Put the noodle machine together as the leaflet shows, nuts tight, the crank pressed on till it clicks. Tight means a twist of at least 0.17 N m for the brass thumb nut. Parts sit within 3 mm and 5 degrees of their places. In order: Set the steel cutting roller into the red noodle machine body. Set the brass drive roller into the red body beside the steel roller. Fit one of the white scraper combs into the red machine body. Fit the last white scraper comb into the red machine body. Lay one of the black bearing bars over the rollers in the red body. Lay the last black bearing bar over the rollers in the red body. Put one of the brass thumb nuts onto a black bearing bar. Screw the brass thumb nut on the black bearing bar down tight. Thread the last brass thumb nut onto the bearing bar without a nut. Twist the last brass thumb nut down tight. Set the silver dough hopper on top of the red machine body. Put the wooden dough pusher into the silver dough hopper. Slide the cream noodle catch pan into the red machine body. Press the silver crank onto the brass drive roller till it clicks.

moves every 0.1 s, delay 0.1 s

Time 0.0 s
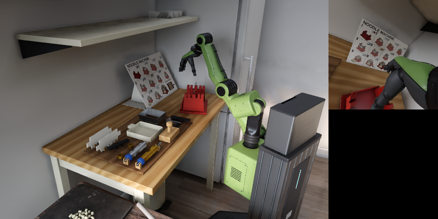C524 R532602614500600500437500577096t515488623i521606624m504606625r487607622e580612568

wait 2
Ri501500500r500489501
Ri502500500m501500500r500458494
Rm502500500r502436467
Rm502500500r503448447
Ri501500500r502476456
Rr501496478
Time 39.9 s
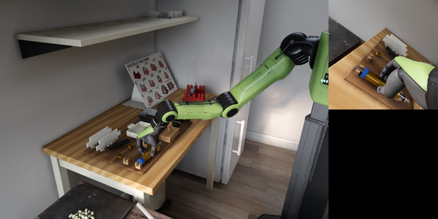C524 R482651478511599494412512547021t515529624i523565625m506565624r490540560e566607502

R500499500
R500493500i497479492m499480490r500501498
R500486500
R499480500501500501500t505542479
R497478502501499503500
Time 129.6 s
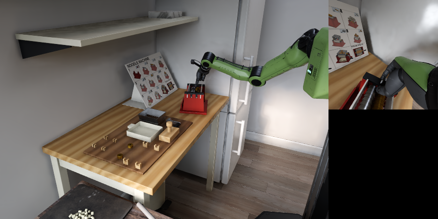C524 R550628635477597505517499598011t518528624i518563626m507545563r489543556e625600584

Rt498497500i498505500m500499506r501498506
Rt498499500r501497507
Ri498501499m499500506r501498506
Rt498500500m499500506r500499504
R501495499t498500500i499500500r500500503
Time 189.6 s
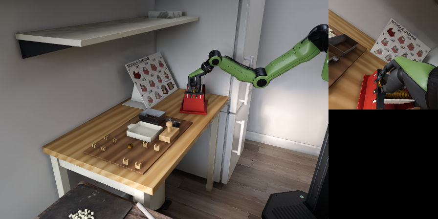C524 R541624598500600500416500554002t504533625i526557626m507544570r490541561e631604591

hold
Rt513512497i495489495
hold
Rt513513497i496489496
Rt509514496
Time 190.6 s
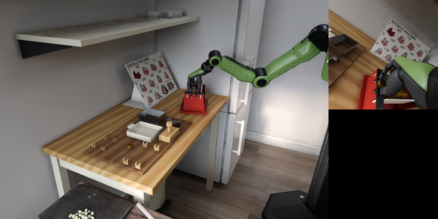C524 R542624598500600500416500554009t506529624i524563626m507544570r490541561e631604591

Rt507497500i493503500
Rt507498500i494502500
Rt500501500i499500500m500500501
Rt502500500i498501500m500500504r500499504
Rr500499505
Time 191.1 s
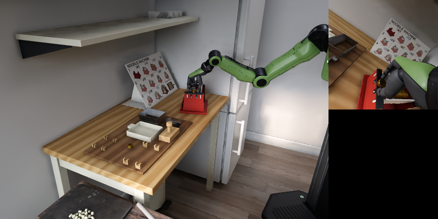C524 R542624598500600500416500554016t514525624i517567626m507544570r490541561e631604591

Rr500499504
Rt501500500
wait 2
Rt500498500i499502500
hold
R500495500
R500487500
R499479499
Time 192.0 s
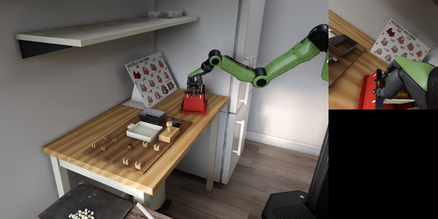C524 R542623598500600500416500554019t514523624i515570626m507544574r490540566e631604591

R498475498
R493483490500495500500
R484502477500489500500
R481520469500486499500t500498500i500502500
R483529469500487500500
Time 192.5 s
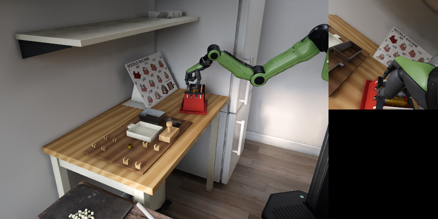C524 R537617592500600500411500545019t514523624i515570626m507544574r490540566e626600588

R488527476500490501500
R494521483500494500500
R497513490500497500500t501500500
hold
R499501498
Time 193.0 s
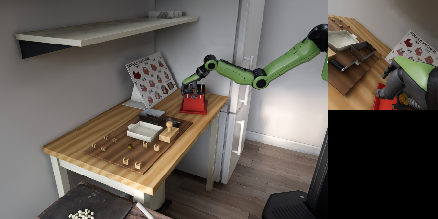C524 R533628582500600500405500533021t515522624i515572626m507544574r490540566e626603581

R500500499500500500500
hold
B503500502
R500499500 B512500508
B524500516
B537500519
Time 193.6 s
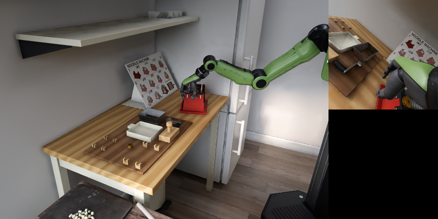C524 R530628578500600500405500530021t515522624i515572626m507544574r490540566e623603578

B547500522
R498502500500500500500 B555500529
R499501499 B561501536
B565501540
B565501542
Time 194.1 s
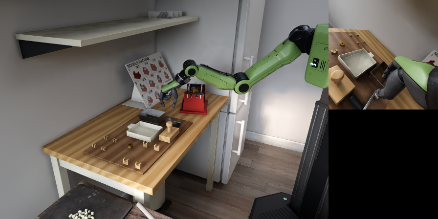C524 R504628553500600500402500520021t515522624i515572626m507544574r490540566e593603560

B563501541
R501499500 B558501540
B551500536
B541500530
B530499523
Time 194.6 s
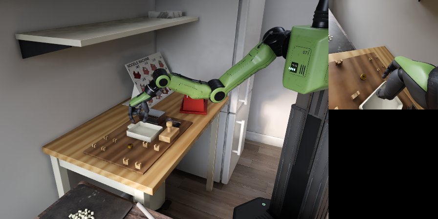C524 R467629508500600500400500503021t515522624i515572626m507544574r490540566e558603533

B518499515
R503498503
hold
hold
hold
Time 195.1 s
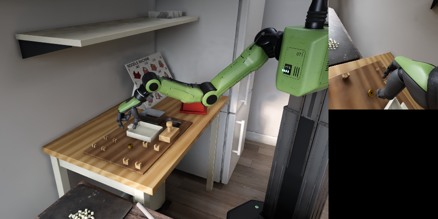C524 R460629496500600500400500499021t515522624i515572626m507544574r490540566e549603525

hold
hold
hold
hold
B500500500
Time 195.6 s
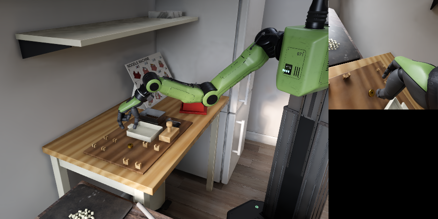C524 R460629495500600500400500499021t515522624i515572626m507544574r490540566e549603525

hold
hold
hold
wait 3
R501500501
hold
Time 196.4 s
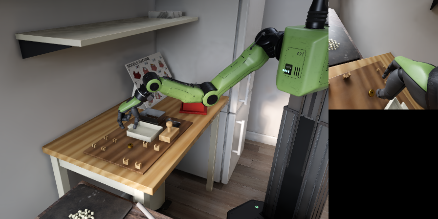C524 R461628495500600500400500499021t515522624i515572626m507544574r490540566e549603525

hold
hold
R500508502
R500518504500501500500
R500529506
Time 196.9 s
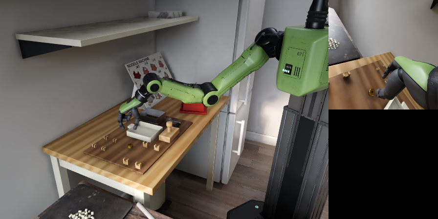C524 R461631496500600501400500499021t515522624i515572626m507544574r490540566e550603525

R500534506
R500534504
R500530502500499500500
R501525501
R501520500500499501500
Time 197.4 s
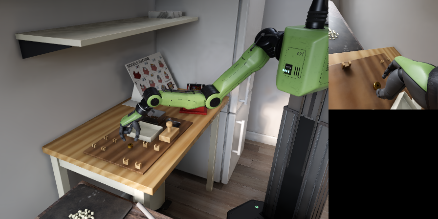C524 R461647498500600501400500499021t515522624i515572626m507544574r490540566e553607527

R500515500
R500511500
R500505500500500500500
hold
hold
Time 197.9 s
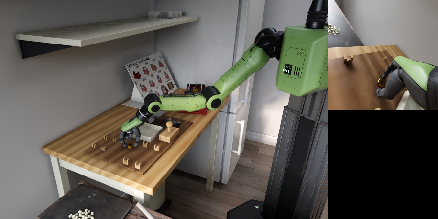C524 R461653498500600500400500498021t515522624i515572626m507544574r490540566e554608527

Rt500508500i501491500
Rt500512500i501488500
Rt500508500i500493500
Rt500504499i500495498r500500499
Rt501508497i501490496m500500497r500500497
Rt501513496i502485495
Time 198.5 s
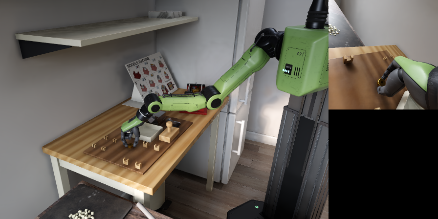C524 R461653498500600500400500498010t515529624i515564625m507544574r490540566e554608527

Ri502487496m500500497r500500497
Rm500500497r500500497
Rt501514496m500500497
Rm500500497r500500497
Rm500500497r500500497
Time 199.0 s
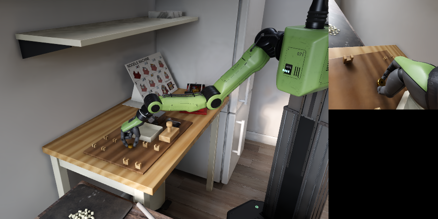C524 R461653498500600500400500498009t515529624i515562625m507544569r490540561e554608527

R500496499
R500488499m500500497r500501497
R498476497
R497465494m500500497
R496455491500499500500r500501499
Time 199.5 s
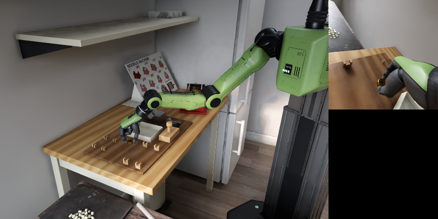C524 R460646497499600500400499498009t515529624i515563625m507544565r490541557e553607527

R496448489
R497446488500498500500
R499448489m499501499r500501499
R501456491500499499500
R501468494500499499500
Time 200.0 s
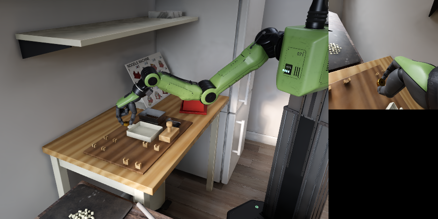C524 R459620492499600500400499496009t515529624i515563625m506545563r490542556e547600522

R501481496
hold
hold
R500500500
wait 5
B497500499
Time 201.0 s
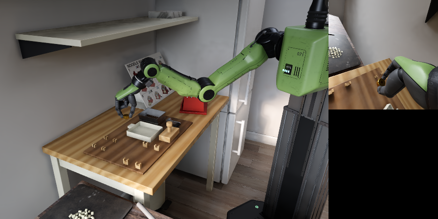C524 R459613491500600500400500495009t515529624i515563625m506545563r490543555e544596520

B488500496
B474500490
B461501485
B450501480
B443501479
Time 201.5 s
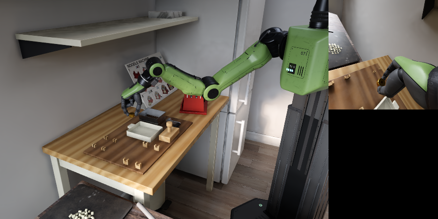C524 R467614499500600500400500497009t515529624i515563625m506545563r490543555e553596528

R501499500 B438501478
B436501477
B437501477
B442501479
B450501482
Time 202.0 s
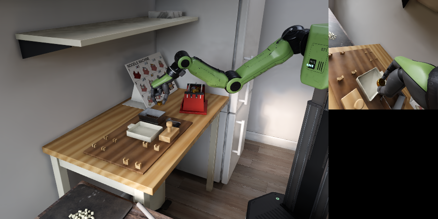C524 R497613530500600500400500506009t515529624i515563625m506545562r490543555e584596550

R498501498 B460501486
B472501490
R498501498 B486500495
B496500496
B500500486
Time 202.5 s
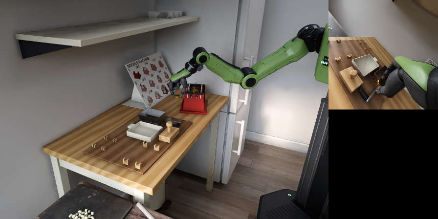C524 R515612546500600500401500511009t515529624i515563625m506545562r490543555e603596562

B500500470
R501499503 B499500454
B498500442
B498501434
R500500500 B498501429
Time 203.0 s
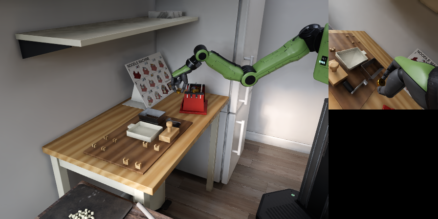C524 R517613565500600500402500520009t515529624i515563625m506545562r490543555e608596575

B498501427
B498501428
B498501433
B498501442
B499501454
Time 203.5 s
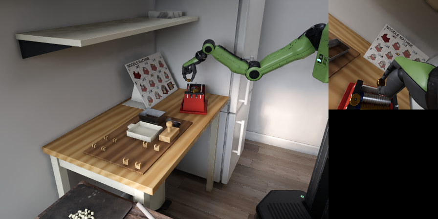C524 R537613618500600500412500548009t515529624i515563625m506545562r490543555e625596599

R500500498 B500501467
R499500498 B500501482
hold
R499499499
hold
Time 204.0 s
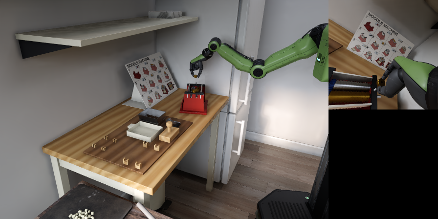C524 R547613635500600500418500557009t515529624i515563625m506545562r490543555e633596607

hold
Ri502489497
hold
hold
B500500500
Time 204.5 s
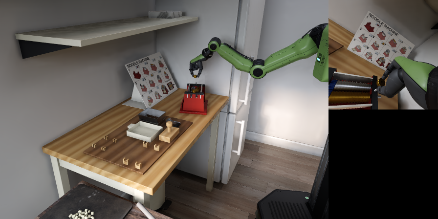C524 R547613634500600500417500556009t515530624i516563625m506545562r490543555e632596607

hold
hold
R504508503499503501500
R508517505499505502500
R506518504499504501500
R503513502
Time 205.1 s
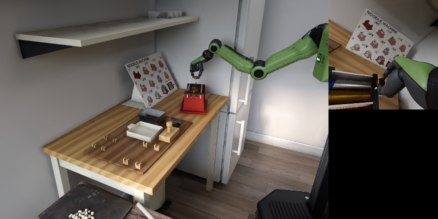C524 R548615635499600499419500559009t515530624i516563625m506545562r490543555e635598607

R500507500
hold
R500499500
hold
hold
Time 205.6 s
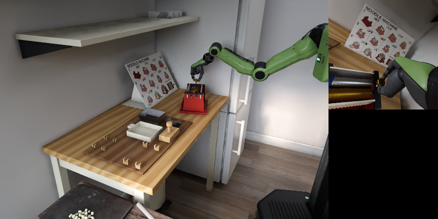C524 R549620636499600499420500560009t515530624i516563625m506545562r490543555e636600607

hold
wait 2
R500502499
R500504499
R500506499
R500506500
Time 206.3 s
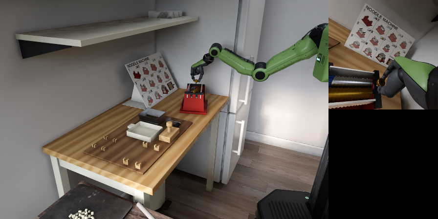C524 R549621635499600499420500560009t515530624i516563625m506545562r490543555e636600607

R500505500
R500504500
R500503500
hold
hold
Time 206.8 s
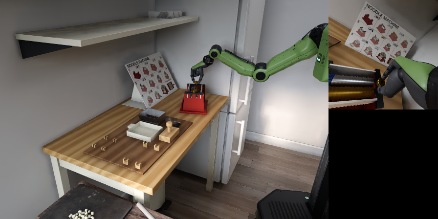C524 R549623635499600499420500560009t515530624i516563625m506545562r490543555e637601607

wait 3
Rt501507498i501494498
Rt500499500i500499500
Rt500498500i500502500
Rt500498500i500502500
hold
hold
R501499492501497500500
R501498480502493499500
R501498483501494499500m500500501r500500501
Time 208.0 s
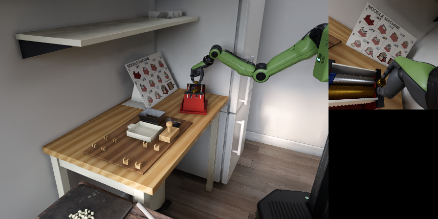C524 R549623634499600500418499558015t515527624i515569626m506545562r490543555e637601606

R502498501501500499500
R508499513500505500500i500495499
R517499514500507500500i500494499
R512499515500505500500i500492498
R492500519i501489498
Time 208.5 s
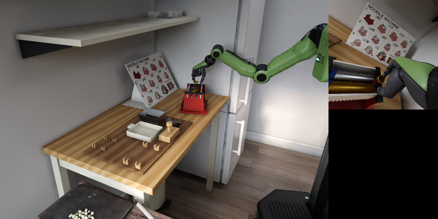C524 R552623635499600500420499560016t515527624i515572626m506545563r490543556e639603607

R479499512500499500500i500495499m500499501r500499501
R485500495500496500500i499502500m500501503r500498505
R489500485500494500500t500499501i499504501m500499506r500499505
R485500486500494500500t505502501r500499505
R490499485500495501500t508504500m500498504
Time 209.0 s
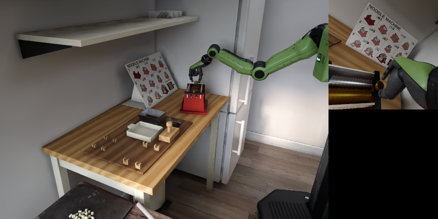C524 R546623636500600500417500556020t509521625i515567625m506544567r490541561e635598607

R508500479t509509499m500500502
R519502487500501500500t505509499
R515500506500504500500t500502500m500500502r500500502
R511498516500506500500t498499500m500500502
R516500514500507499500m500500502r500500502
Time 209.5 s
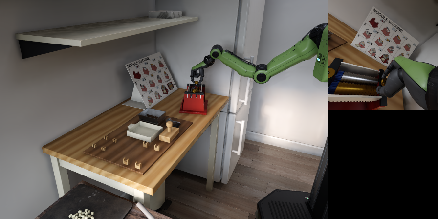C524 R549623631499600500417499555013t517528624i516570626m506544570r490541563e637602605

R511501514500506499500i499495499m500500502
R492501520i500492499
R480499513500499500500
R485500495500496500500i500499500m500500501r500500501
R489500484500494501500i500501500
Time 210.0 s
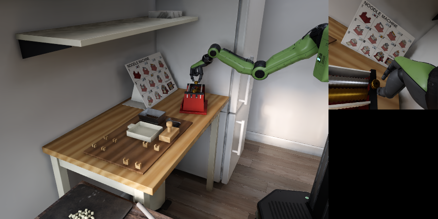C524 R548623639500600500420500560015t513525624i515566625m506543573r490541565e636598609

R484499485500493501500
R490500485500495500500t507504500
R508500479t508509500
R520502488500501500500t505508499
R515500506500504501500t500502500
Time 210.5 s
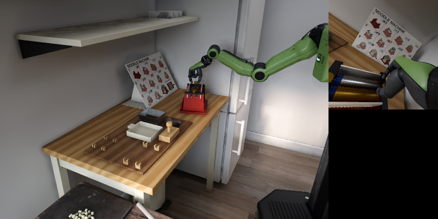C524 R547623630500600500415500553014t516526625i515568625m506543574r490541566e635600604

R511499516500506500500
R516500514500507499500t498499500
R511501514500506500500i500495499
R492500520500503500500t499499500i500492499
R480499513500499500500i500496499
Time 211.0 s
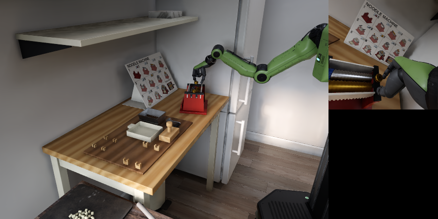C524 R552623636499600500421499561015t516527624i515570626m506543574r490541566e640603608

R485500495500496500500i500499500
R489501484500494500500i500501500m500500501
R485500485500493500500t505502500
R490500485500495500500
R508500480500497501500t509509499
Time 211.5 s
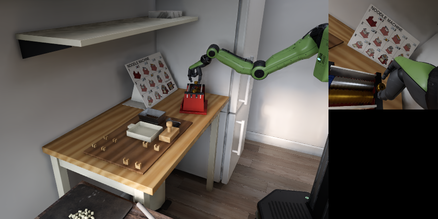C524 R545623635500600500416500554022t511518625i515568625m506543574r490541566e634597606

R519501487500501500500t505508499
R515500505500504500500t501502500
R511499516500506500500t498499500
R516500514500507500500
R511501514500506500500i499495499
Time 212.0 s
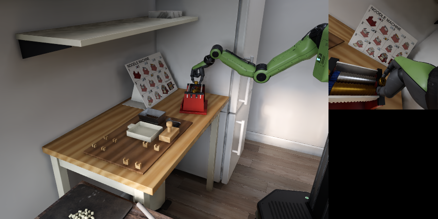C524 R550623633499600500418499557015t517527624i516572626m506543574r490541566e638602606

R492501520500503499500i499492499
R480499513500499500500
R485500494500496500500i500499500
R490500484500494500500i500501500
R485500486500493500500
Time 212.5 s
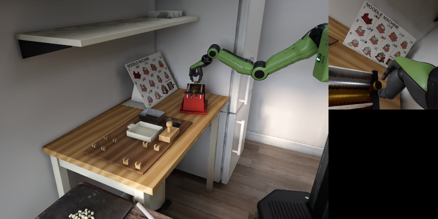C524 R547623637500600500419500558017t510523624i515567625m506543574r490541566e635599608

R490500486500495500500t506505500
R508500480500497501500t507509500
R519501487500501501500t504509499
R515500505500504500500t500502500
R511499515500506500500t499499500
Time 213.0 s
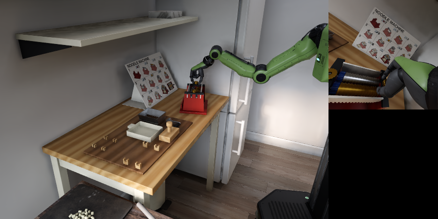C524 R549623630499600500416499555013t517528624i515568625m506543574r490541566e637602604

R516501514500507499500
R511501514500506499500i500495499
R492500521t499499500i500492499
R480498513500499500500
R485500494500496500500i500499500
